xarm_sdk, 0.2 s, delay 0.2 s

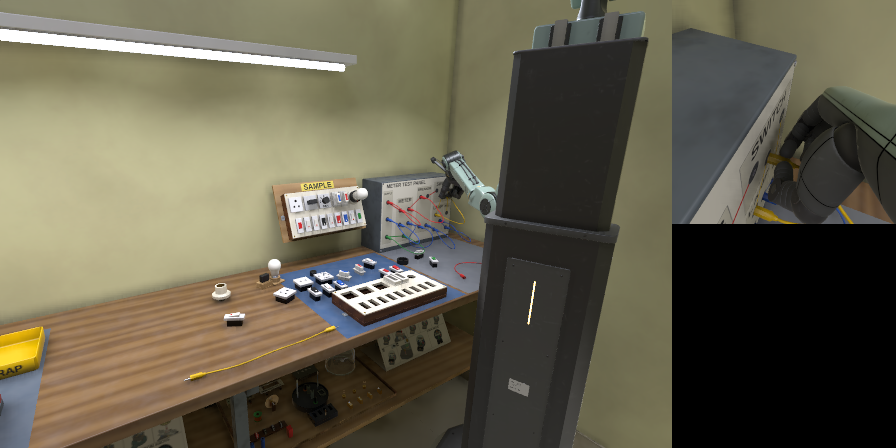R 593 540 207, 14 43 -89, 95 -30 0, 0, tips 22 41 128, 25 66 131, 8 52 82, -13 49 73. Base. Camera -1069 -132 551, 75 61 -26, 63 -78 0
arm.set_servo_cartesian([593.0, 539.7, 207.0, 179.9, -26.9, 72.6])
arm.set_gripper_position(0)
arm.move_thumb(22.1, 41.4, 128.3)
arm.move_index(24.6, 65.9, 131.2)
arm.move_middle(8.3, 52.1, 82.4)
arm.move_ring(-13.0, 48.5, 73.3)
base.move(0.0, 0.0, 0.0)

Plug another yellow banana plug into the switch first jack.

arm.set_servo_cartesian([593.0, 549.9, 209.5, 179.9, -27.0, 72.6])
arm.move_thumb(25.4, 64.6, 114.3)
arm.move_index(29.6, 43.0, 114.3)
arm.move_middle(8.3, 52.2, 77.1)
arm.move_ring(-13.1, 50.4, 68.1)
